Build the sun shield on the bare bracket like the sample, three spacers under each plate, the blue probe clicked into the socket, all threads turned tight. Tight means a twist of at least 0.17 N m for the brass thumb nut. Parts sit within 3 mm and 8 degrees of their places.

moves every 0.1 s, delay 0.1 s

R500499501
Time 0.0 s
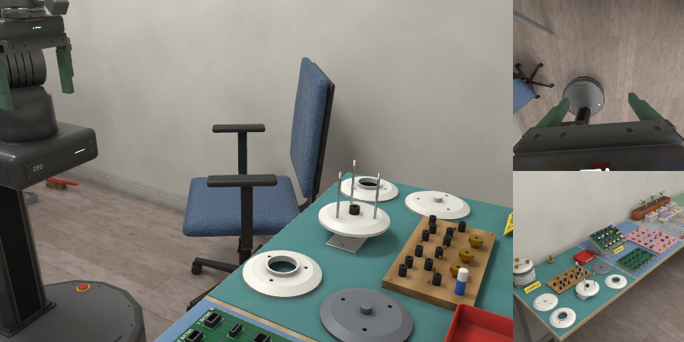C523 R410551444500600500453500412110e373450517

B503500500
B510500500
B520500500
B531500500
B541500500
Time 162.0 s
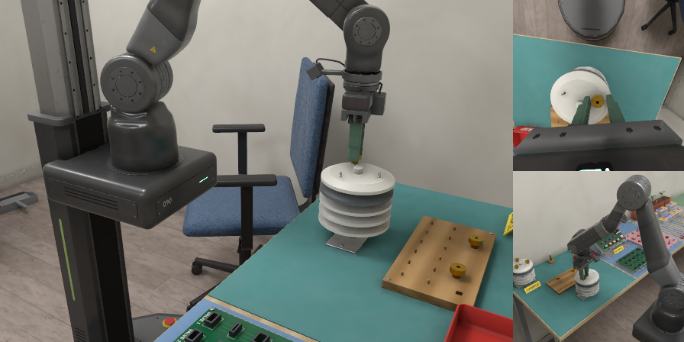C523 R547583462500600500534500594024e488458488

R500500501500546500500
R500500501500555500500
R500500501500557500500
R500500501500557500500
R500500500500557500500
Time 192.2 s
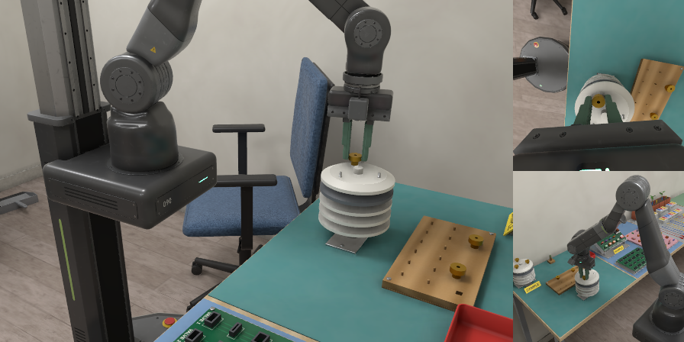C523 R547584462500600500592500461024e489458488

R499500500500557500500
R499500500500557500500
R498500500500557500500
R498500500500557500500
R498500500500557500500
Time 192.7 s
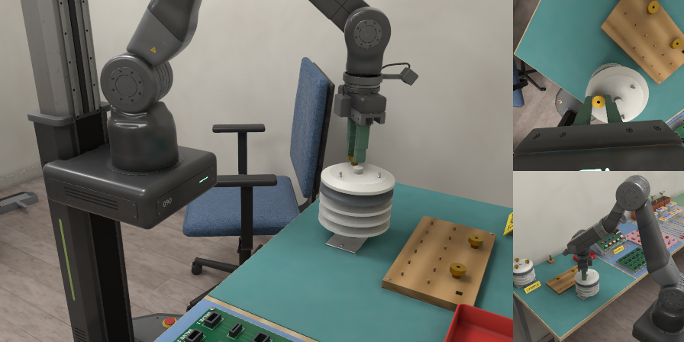C523 R547584462500600500512500401024e489458488

R498500500499556500500
R498500501500556500500
R498500501500557500500
R498500501500557500500
R498500501500557500500
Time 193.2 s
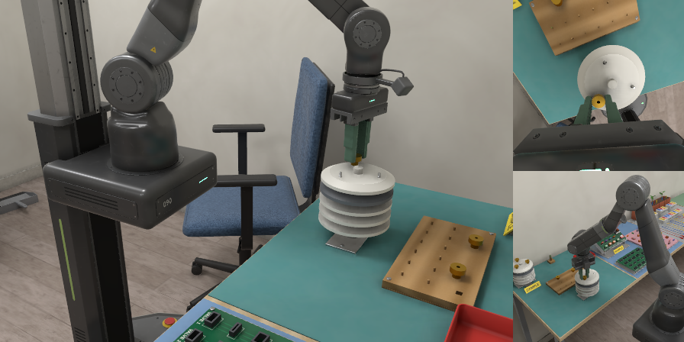C523 R547584462500600500420500440024e489458488

R498500501500557500500
R498500501500556500500
R498500502500556500500
R498500502500553500500
R498500501500534500500
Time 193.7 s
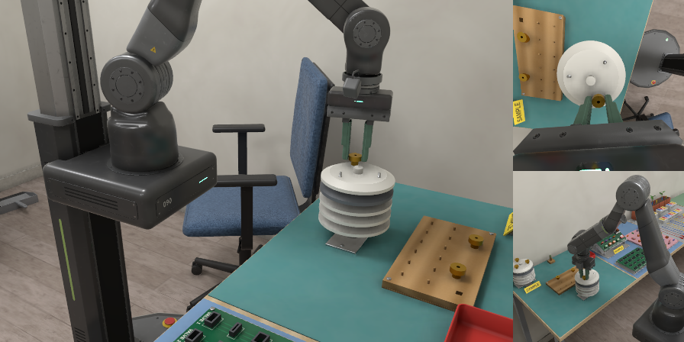C523 R547584462500600500408500539024e489458488

R497500500500513500500
R497500500500503500490
hold
hold
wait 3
R497500500500522501500
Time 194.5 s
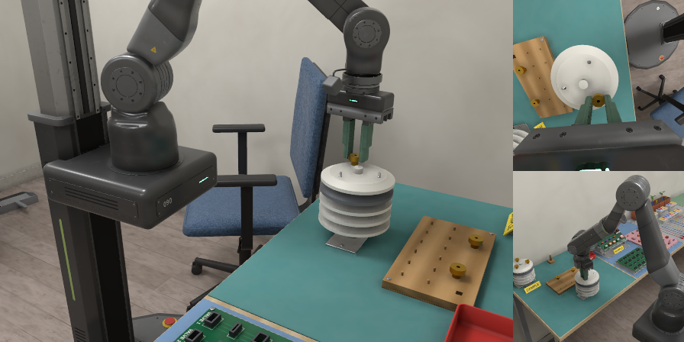C523 R547584462501600500424501565022e489458488

R497499500500544501500
R498499501500554500490
R498499501500551500500
R498499501500532500500
R499500501500512500500
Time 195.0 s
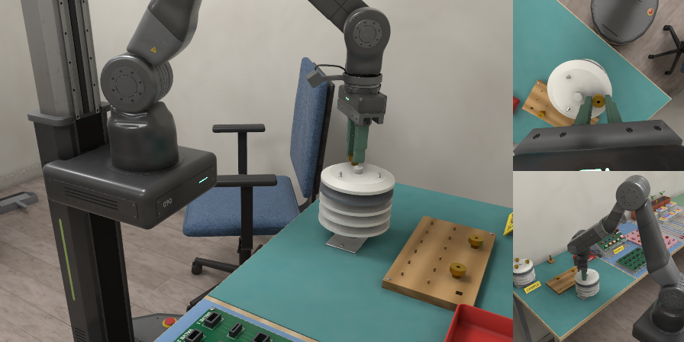C523 R547584462500600500488500599023e489458488

hold
hold
R499500502501501500500
hold
hold
R499500502500501500512
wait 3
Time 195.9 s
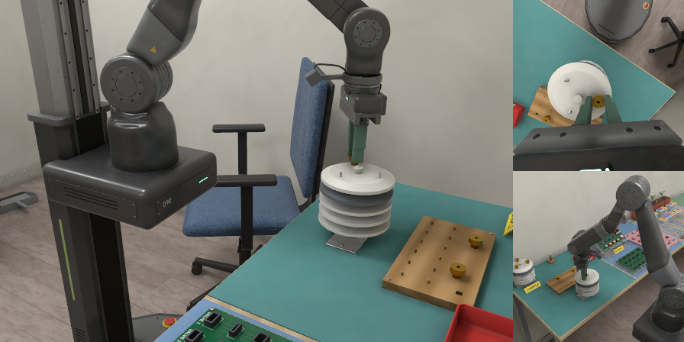C523 R547584462500600499492501600024e489458488

R499496500501499500500
R500483498501494500500
R503470494500487499500
R512469482500475499500
R520478470500463500500
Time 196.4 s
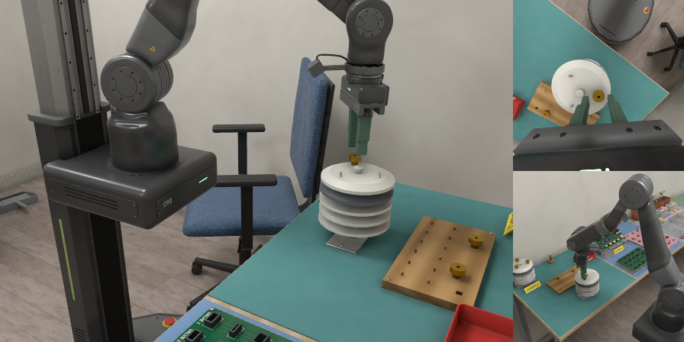C523 R548578462500600500483500599034e485456488

R525493464500457501500
R525505464500456500500
R523512467500455500500
R521515470500454500500
R519517472499454499500
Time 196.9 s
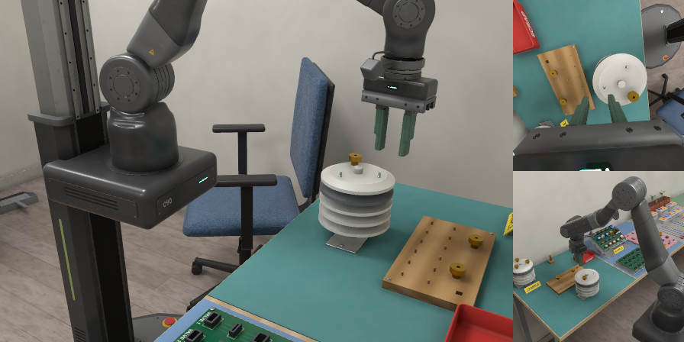C523 R560575444499600500420499560034e494462480

R518518473500455499500
R518519474500454500500
R519522473500454500500
R519524473500454499500
R518526473500454499500
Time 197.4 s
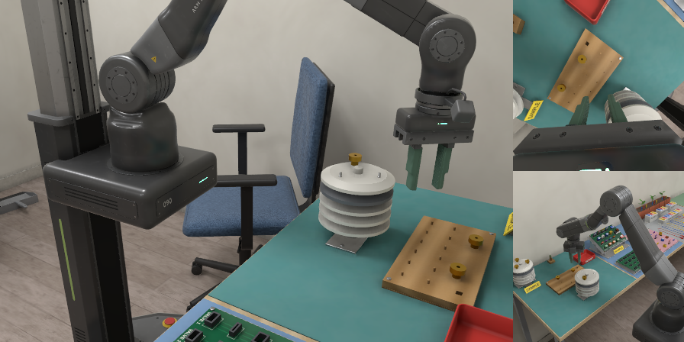C523 R571586429499600500402499479034e507474470

R519531472499454499500
R519536473499456500500
R514536479500465500500
R509532487500475499500
R503519494499487499500
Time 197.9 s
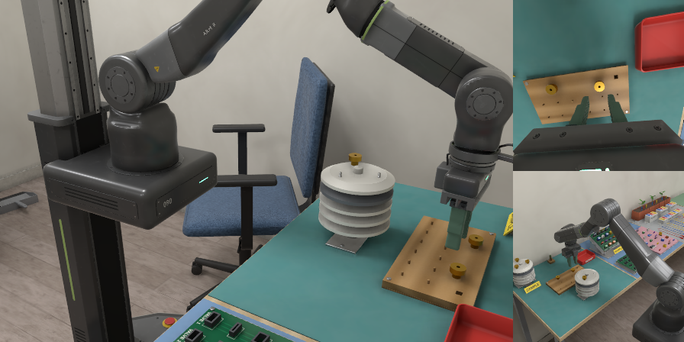C523 R581603415499600500446500416034e520491460

hold
hold
R499499500500500500500
hold
hold
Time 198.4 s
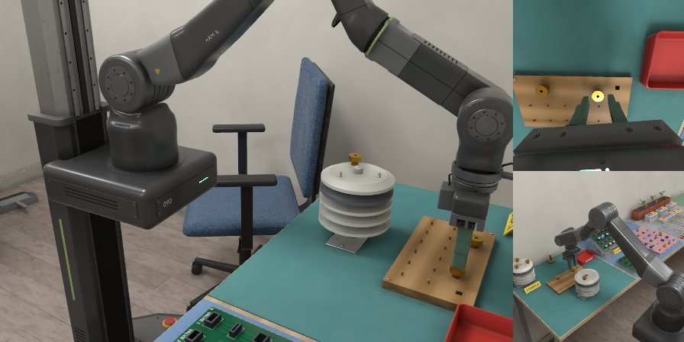C523 R582608413500600500457500410034e522495458

hold
R500506501
R500512501
R500513501
R499508501
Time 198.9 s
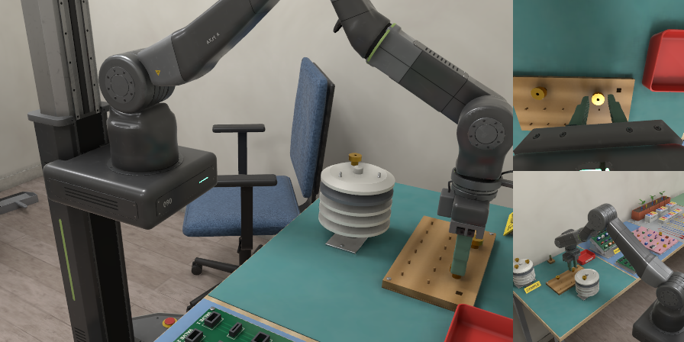C523 R582612413500600500457500410034e523497458

hold
hold
hold
R499499500500500500466
hold
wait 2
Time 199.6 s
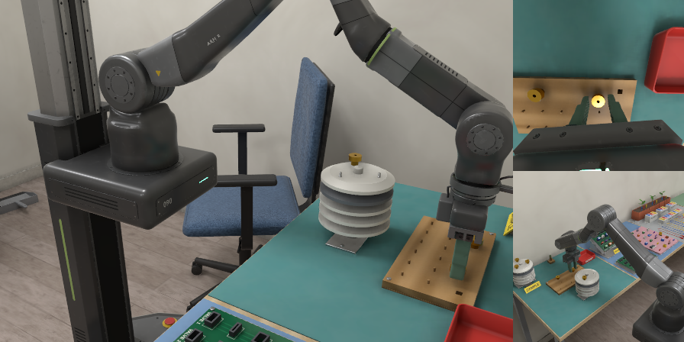C523 R582613413500600500457500410031e523498458

hold
hold
R499491501500497500500
R498477502500492500500
R493466505500481500500
R485463511500468500500
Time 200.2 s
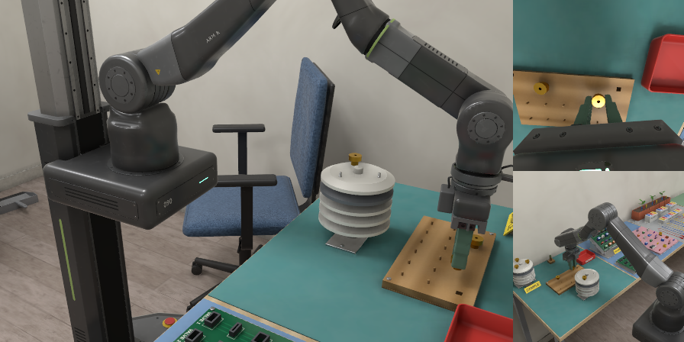C523 R582607414500600500465500406024e522495459

R480467515500459500500
R479473516500457500500
R479479516501456500500
R479482516501456500500
R479483516500456500500
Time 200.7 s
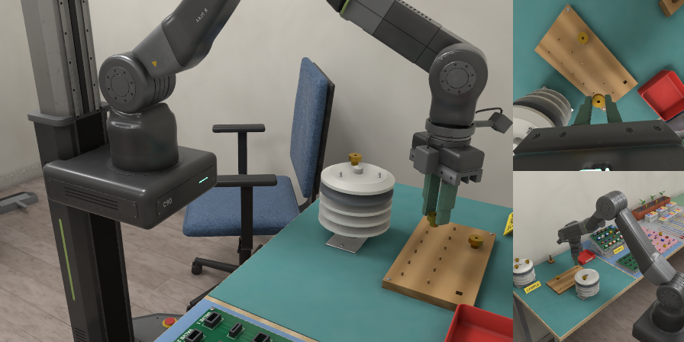C523 R573594421500600500532500405024e512480465

R479484516499455500500
R479485516500455500500
R479486516500455501500
R479487516500455501500
R478487517500455500500
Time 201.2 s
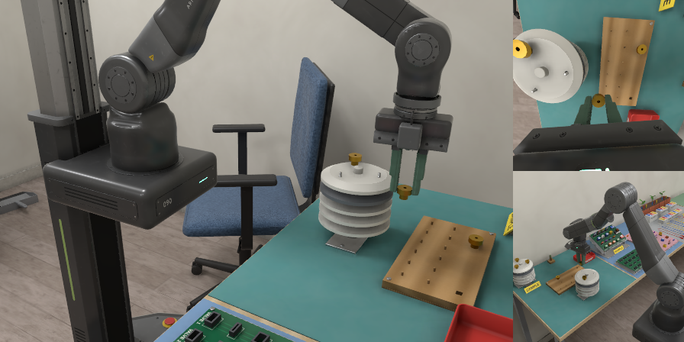C523 R561585430500600500595500468024e502469471

R477487518500455500500
R476487518500455500500
R474487520500455500500
R471487522500455500500
R471489522500459500500
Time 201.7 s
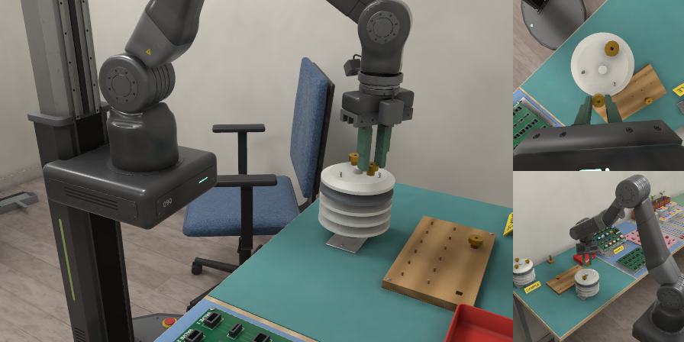C523 R548578440500600500587500549024e490460478

R473493520501467500500
R480496515501479500500
R491498507500490500500
R498499502
hold
